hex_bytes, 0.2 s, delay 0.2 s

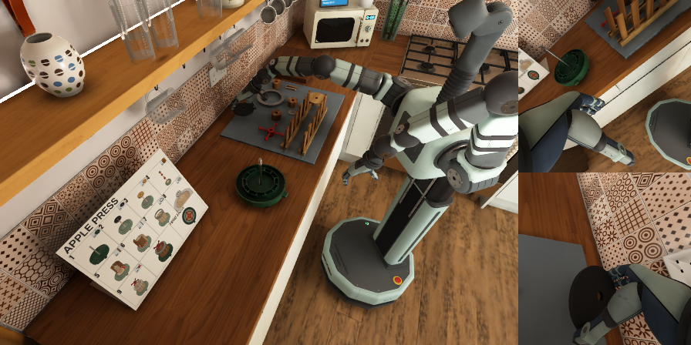R -84 851 1170, -3 99 13, -100 -2 -9, 81, tips 12 -16 100, 18 94 101, 4 95 102, -10 90 102. L 354 781 660, 40 92 3, 88 -37 -29, 81, tips 13 10 103, 18 -89 104, 3 -89 105, -11 -90 102. Base. Camera 941, -1 75 66, 100 1 0

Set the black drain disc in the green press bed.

80480E8068008008000008008008008008008008008008008008008007F87F27FE8008008000008008008008008008008008008008008008007CB7F181E
